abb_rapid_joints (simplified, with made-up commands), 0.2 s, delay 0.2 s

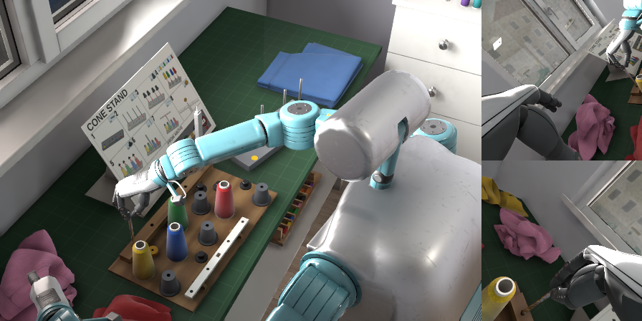R joints 90 -3 -86 59 50 -47 39, 646 132 881, 16 11 -98, 80 56 19, 0, tips 15 39 124, 24 51 125, 6 54 125. L joints 24 52 28 105 76 -80 -18, 515 459 996, 34 -14 -93, -88 31 -36, 96, tips 15 12 123, 21 -106 124, 4 -106 125. Torso joints 226. Base. Camera -173 812 2034, 43 -59 -69, -81 -59 0
T_ROB_R: MoveAbsJ [90.0,-3.4,-85.7,59.1,49.8,-47.0,38.6], v10, fine, tool0;
T_ROB_R: g_MoveTo 0.0;
T_ROB_R: Set_thumb [15.0,39.2,123.9];
T_ROB_R: Set_index [24.3,51.4,125.4];
T_ROB_R: Set_middle [6.4,54.5,125.3];
T_ROB_L: MoveAbsJ [24.4,52.1,28.3,104.7,75.9,-79.6,-18.2], v10, fine, tool0;
T_ROB_L: g_MoveTo 96.0;
T_ROB_L: Set_thumb [15.2,12.0,123.1];
T_ROB_L: Set_index [21.2,-105.7,124.2];
T_ROB_L: Set_middle [4.1,-106.2,125.3];
Set_torso [225.8];
Set_base [0.0,0.0,0.0];

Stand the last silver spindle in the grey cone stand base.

T_ROB_R: MoveAbsJ [90.4,-3.3,-85.4,59.4,50.1,-47.4,38.5], v20, fine, tool0;
T_ROB_R: Set_thumb [15.0,42.9,122.7];
T_ROB_R: Set_index [23.7,48.6,124.7];
T_ROB_R: Set_middle [6.3,51.6,124.6];
